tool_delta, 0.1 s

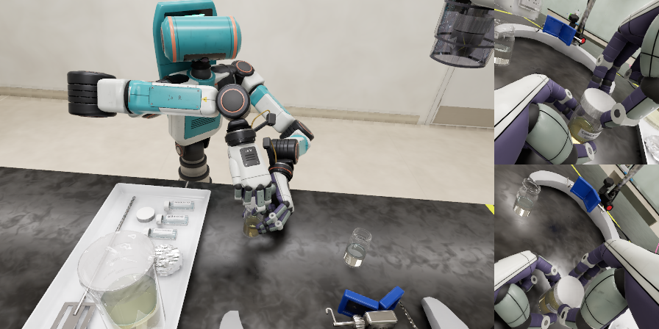R 38 464 501, 0 100 0, 38 0 -93, 36, tips 16 19 122, 23 71 123, 6 69 123, -8 30 73, -17 31 64. L 43 521 501, -71 42 -56, -62 0 79, 37, tips 16 -18 122, 24 -69 123, 7 -70 123, -8 -29 64, -17 -31 56. Camera 557, 3 58 81, 100 -4 0

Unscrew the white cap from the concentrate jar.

R500501500500501451485t501518496i499489498m500491497r500499496l501499496 L499500500499500500485t501480495i499510498m499511497r500500499l500500501
